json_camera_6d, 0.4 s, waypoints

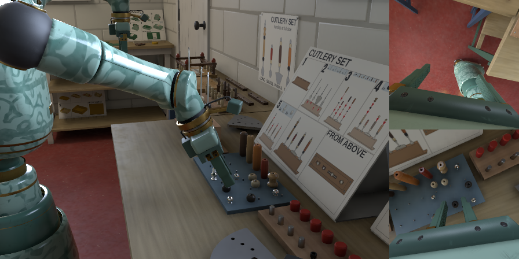R 66 96 808, 47 82 32, 6 34 -94, 33. L -258 -268 1421, 1 94 33, 24 32 -92, 110. Base. Camera 402, -1 -94 -33
{"right": {"position": [0.066, 0.096, 0.808], "rotation": [0.879, -0.464, -0.111, 0.060, 0.337, -0.940], "gripper": 0.033}, "left": {"position": [-0.258, -0.268, 1.421], "rotation": [0.970, -0.087, 0.226, 0.242, 0.317, -0.917], "gripper": 0.110}, "base": [0.000, 0.000, 0.000]}

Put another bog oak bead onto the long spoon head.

{"right": {"position": [0.067, 0.114, 0.816], "rotation": [0.879, -0.466, -0.103, 0.068, 0.336, -0.939], "gripper": 0.033}, "left": {"position": [-0.258, -0.268, 1.421], "rotation": [0.970, -0.088, 0.226, 0.242, 0.317, -0.917], "gripper": 0.110}, "base": [0.000, 0.000, 0.000]}
